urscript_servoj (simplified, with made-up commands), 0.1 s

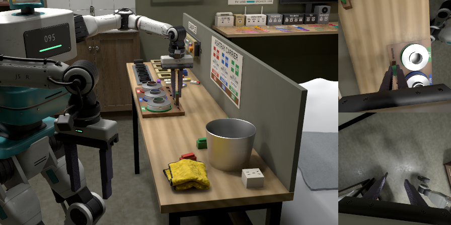R joints 104 47 -108 74 101 -85 -70, 549 -347 128, 0 0 -100, -100 -9 0, 70. L joints 110 90 -116 105 -91 84 -39, 363 490 68, 0 0 -100, -81 -59 0, 13. Torso joints 315. Base. Camera 1042 -943 606, -42 83 -36, 90 45 0
right: servoj([1.8115, 0.8248, -1.8803, 1.2951, 1.7627, -1.4907, -1.2200])
right: rq_move(116)
left: servoj([1.9216, 1.5709, -2.0245, 1.8396, -1.5964, 1.4698, -0.6736])
left: rq_move(229)
set_torso([0.315])
set_base([0.000, 0.000, 0.0000])

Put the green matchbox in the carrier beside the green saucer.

left: servoj([1.9129, 1.5697, -2.0286, 1.8385, -1.5992, 1.4570, -0.6733])
left: rq_move(235)
set_base([0.000, 0.000, 0.0004])
